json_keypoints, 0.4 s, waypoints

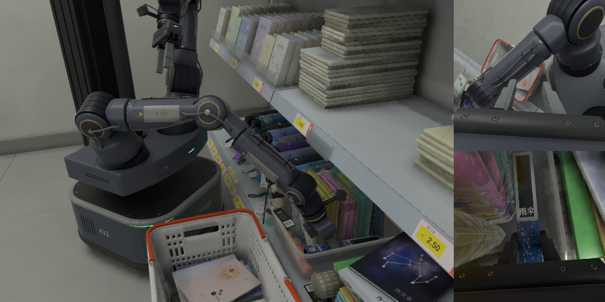R 723 -16 81, 41 20 -89, 67 -73 14, 34. L 180 -35 558, 21 -58 -79, -85 29 -44, 42. Camera 939 -883 829, -49 75 -45, 85 52 -5
{"right": {"points": [673.6, -40.7, 187.9, 704.9, 3.6, 77.5, 740.7, -35.9, 84.9]}, "left": {"points": [155.4, 34.4, 653.0, 153.8, -25.7, 544.6, 206.9, -43.8, 571.7]}}

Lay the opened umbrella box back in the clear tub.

{"right": {"points": [673.9, -41.0, 185.0, 699.7, 8.5, 73.3, 745.5, -41.9, 82.7]}, "left": {"points": [155.5, 34.3, 653.0, 153.9, -25.7, 544.5, 207.0, -43.8, 571.6]}}
